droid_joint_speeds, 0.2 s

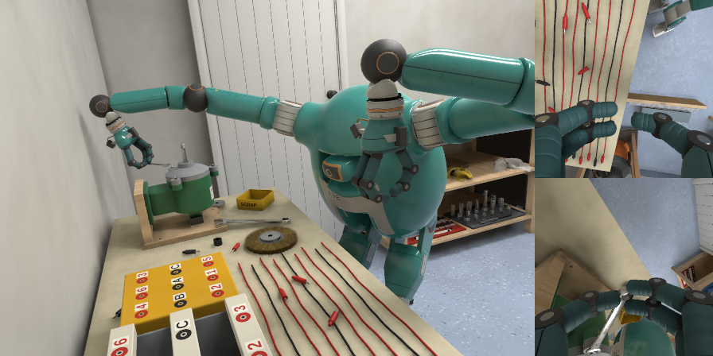R joints 133 91 -120 43 118 -115 128, 415 -607 984, -37 18 -91, -84 -48 25, 4, tips 0 -12 129, 12 11 131, -12 8 131. L joints 115 86 -60 109 -70 105 -149, 456 280 1018, 0 0 -100, -92 38 0, 14, tips 0 16 130, 12 -15 131, -12 -15 131. Torso joints 377. Base. Camera 1065 579 1282, -69 -66 -29, -66 74 -12

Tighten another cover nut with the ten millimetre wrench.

[-0.23, -0.44, 0.07, -0.46, -0.09, -0.03, -0.73, 1.00, 0.000, 0.000, 0.000, 0.000, 0.000, 0.000, 0.000, 0.000, 0.000, 0.00, 0.00, 0.00, 0.00, 0.00, 0.00, 0.00, 0.89, 0.000, 0.000, 0.000, 0.000, 0.000, 0.000, 0.000, 0.000, 0.000, 0.000, 0.000, 0.000, 0.00]
